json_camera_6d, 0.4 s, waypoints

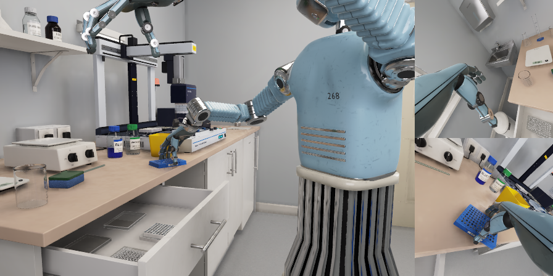R -135 89 1221, 4 100 -2, -61 4 79, 99, tips 24 62 128, 25 177 114, 6 177 114, -12 174 111, -29 167 91. L -173 -188 645, 0 99 12, 89 -5 44, 108, tips 16 -23 126, 25 -155 127, 6 -155 127, -11 -156 122, -28 -156 103. Camera 392, 0 -99 -12
{"right": {"position": [-0.135, 0.089, 1.221], "rotation": [-0.792, 0.019, -0.611, -0.610, 0.038, 0.792], "gripper": 0.099, "thumb": [0.024, 0.062, 0.128], "index": [0.025, 0.177, 0.114], "middle": [0.006, 0.177, 0.114], "ring": [-0.012, 0.174, 0.111], "little": [-0.029, 0.167, 0.091]}, "left": {"position": [-0.173, -0.188, 0.645], "rotation": [-0.447, -0.105, 0.888, 0.894, -0.053, 0.444], "gripper": 0.108, "thumb": [0.016, -0.023, 0.126], "index": [0.025, -0.155, 0.127], "middle": [0.006, -0.155, 0.127], "ring": [-0.011, -0.156, 0.122], "little": [-0.028, -0.156, 0.103]}}

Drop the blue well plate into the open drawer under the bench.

{"right": {"position": [-0.135, 0.089, 1.221], "rotation": [-0.792, 0.020, -0.611, -0.610, 0.038, 0.792], "gripper": 0.083, "thumb": [0.025, 0.078, 0.126], "index": [0.025, 0.177, 0.114], "middle": [0.006, 0.176, 0.114], "ring": [-0.012, 0.174, 0.111], "little": [-0.029, 0.167, 0.091]}, "left": {"position": [-0.173, -0.188, 0.644], "rotation": [-0.447, -0.105, 0.888, 0.894, -0.053, 0.444], "gripper": 0.108, "thumb": [0.016, -0.023, 0.126], "index": [0.025, -0.155, 0.127], "middle": [0.006, -0.155, 0.127], "ring": [-0.011, -0.156, 0.122], "little": [-0.028, -0.156, 0.103]}}
